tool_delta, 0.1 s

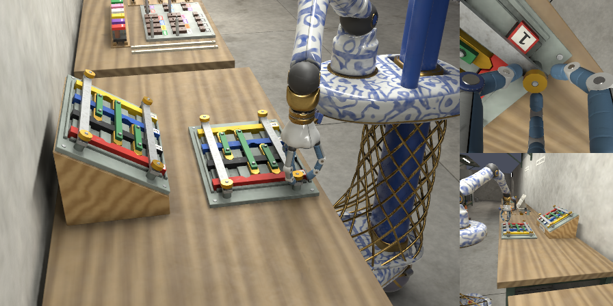R 167 728 1143, 1 100 0, 43 -1 -90, 40, tips 0 -27 146, 24 14 146, -24 14 147. Base. Camera 784, 0 51 86, 100 0 0

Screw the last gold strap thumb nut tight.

R500499500500500440499t500500500i501500500m500500500 B500500500
